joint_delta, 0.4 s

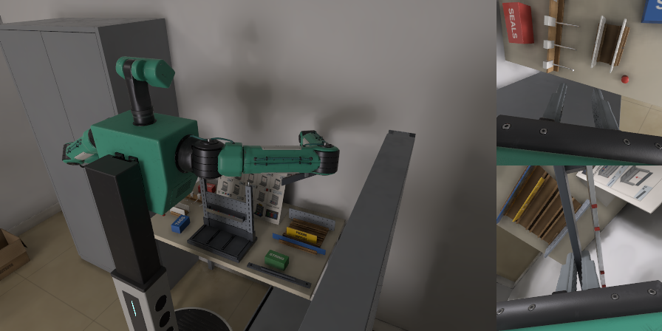R joints 81 56 -94 87 85 -70 69, 656 -389 326, 13 7 -99, 61 78 13, 8. L joints 10 64 -44 121 34 -64 -38, 447 349 185, 35 -1 -94, -94 2 -35, 36. Torso joints 871. Base. Camera -706 -856 1149, 76 44 -48, 49 -87 -4

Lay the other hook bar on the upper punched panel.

R571513497562549415371492 L501503502504503497501500 T496 B500500500
